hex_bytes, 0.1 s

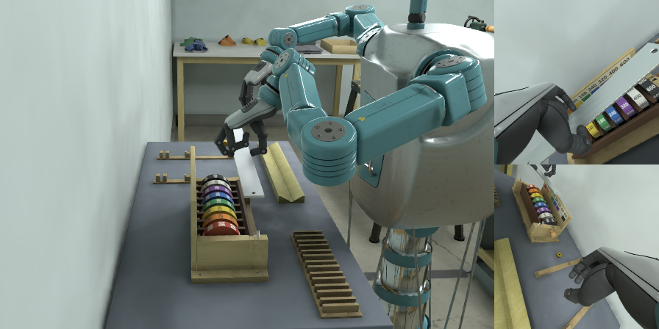R 36 395 1621, 0 100 0, -81 0 -59, 20, tips 15 29 125, 24 65 126, 6 64 126. L -1 394 1145, 1 100 1, 98 -1 20, 19, tips 17 -21 107, 17 -70 108, 5 -41 64. Base. Camera 601, 1 34 94, 100 -3 0

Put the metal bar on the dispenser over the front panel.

800800800800800800C9C80080080080080080080080080087685C84580680081BF49800800800800800800800800800800800800
